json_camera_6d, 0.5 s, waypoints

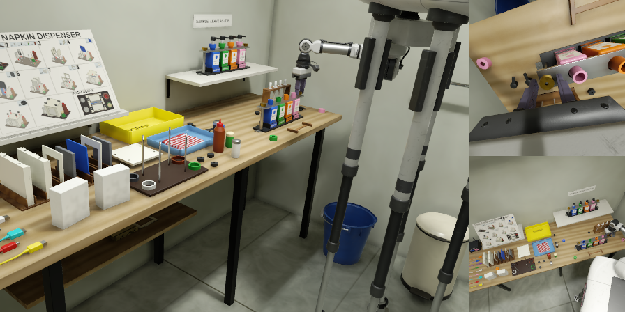R 322 -319 2061, -8 92 37, -61 25 -75, 37. Base. Camera 581, 8 -92 -38
{"arm": {"position": [0.322, -0.319, 2.061], "rotation": [0.786, 0.288, -0.547, -0.613, 0.251, -0.749], "gripper": 0.037}, "base": [0.000, 0.000, 0.000]}

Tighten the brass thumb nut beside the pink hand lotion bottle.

{"arm": {"position": [0.322, -0.319, 2.061], "rotation": [0.893, -0.103, 0.437, 0.442, 0.374, -0.815], "gripper": 0.037}, "base": [0.000, 0.000, 0.000]}
